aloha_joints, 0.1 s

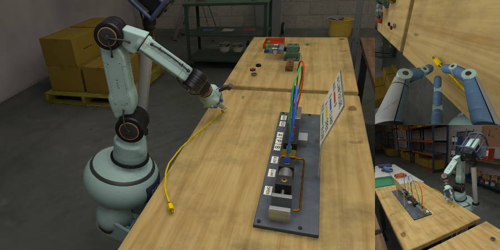R joints -11 -22 139 61 46 71, 289 218 59, 18 70 -69, -16 -67 -73, 20, tips 0 -18 147, 16 9 146, -15 9 147. Torso joints 59. Base. Camera 639 -1170 706, -30 84 -46, 95 30 -8
[-0.188, -0.383, 2.421, 1.061, 0.806, 1.242, 0.14, 0.000, -0.018, 0.147, 0.016, 0.009, 0.146, -0.015, 0.009, 0.147, 0.059, 0.000, 0.000, 0.000]

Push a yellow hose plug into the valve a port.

[-0.226, -0.339, 2.449, 1.137, 0.749, 1.173, 0.14, 0.000, -0.018, 0.147, 0.016, 0.009, 0.146, -0.015, 0.009, 0.147, 0.059, 0.000, 0.000, 0.000]
